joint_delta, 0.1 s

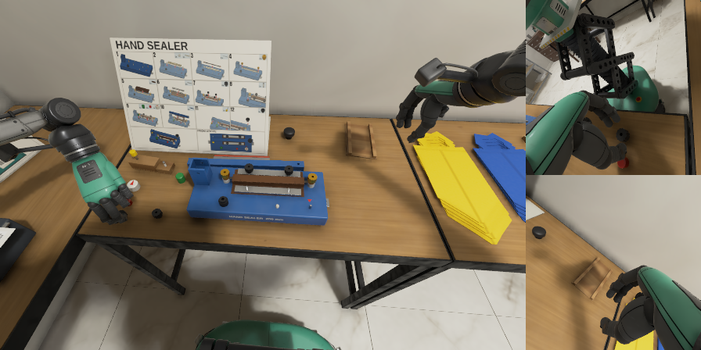R joints 121 70 -115 113 67 -56 50, 547 -275 174, 0 0 -100, 100 2 0, 31, tips 15 24 124, 23 69 125, 6 70 125, -10 40 66, -21 39 60. L joints 79 73 -87 90 114 -96 -127, 380 374 40, 0 0 -100, 79 62 0, 33, tips 14 -23 124, 24 -71 125, 6 -71 125, -10 -40 66, -22 -39 59. Torso joints 213. Base. Head 4 43. Camera 151 7 495, 61 6 -79, 8 -100 -1

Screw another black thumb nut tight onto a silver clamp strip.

R500500500500500500500501t500499500i500501500m500500500r500500499l500500500 L499500500500499502499501t500500500i500500500m500499500r500500500l500500500 B500500500
